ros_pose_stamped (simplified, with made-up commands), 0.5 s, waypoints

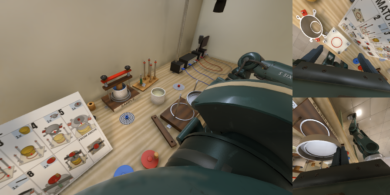R 126 -507 176, 14 42 -90, -97 22 -5, 2. L 334 236 317, -1 0 -100, 50 -87 0, 110. Base. Head -45 42. Camera 88 -59 544, 52 -53 -67, -71 -71 0
right_pose: {position: {x: 0.1258, y: -0.5069, z: 0.1757}, orientation: {x: -0.613, y: 0.757, z: 0.120, w: 0.191}}
right_gripper: {position: 0.0025}
left_pose: {position: {x: 0.3337, y: 0.2356, z: 0.3175}, orientation: {x: 0.966, y: 0.258, z: -0.004, w: 0.001}}
left_gripper: {position: 0.1100}
base: {forward: 0.0000, left: 0.0000, turn_left: 0.000}
head: {pan: -0.786, tilt: 0.734}

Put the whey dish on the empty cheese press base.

right_pose: {position: {x: 0.1563, y: -0.5059, z: 0.1044}, orientation: {x: -0.555, y: 0.790, z: 0.152, w: 0.211}}
right_gripper: {position: 0.0003}
left_pose: {position: {x: 0.3338, y: 0.2357, z: 0.3177}, orientation: {x: 0.966, y: 0.257, z: -0.004, w: 0.000}}
base: {forward: -0.0001, left: 0.0000, turn_left: 0.000}
